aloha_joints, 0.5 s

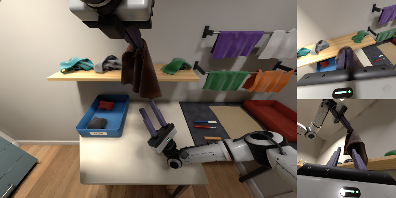R joints 62 25 -117 94 79 91 149, 448 3 306, 42 46 79, 73 -68 0, 47. L joints 112 24 -64 111 -114 99 69, 501 32 521, 82 -18 -54, -22 -98 0, 4. Torso joints 393. Base. Head 0 38. Camera 157 0 575, 79 0 -61, 0 -100 0
[1.962, 0.422, -1.120, 1.941, -1.989, 1.725, 1.206, 0.03, 1.088, 0.443, -2.034, 1.637, 1.376, 1.586, 2.606, 0.36, 0.393, 0.000, 0.000, 0.000, -0.002, 0.659]

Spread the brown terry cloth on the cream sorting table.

[1.962, 0.423, -1.120, 1.942, -1.989, 1.724, 1.204, 0.02, 1.095, 0.441, -2.026, 1.642, 1.383, 1.576, 2.604, 0.39, 0.393, 0.000, 0.000, 0.000, -0.003, 0.659]
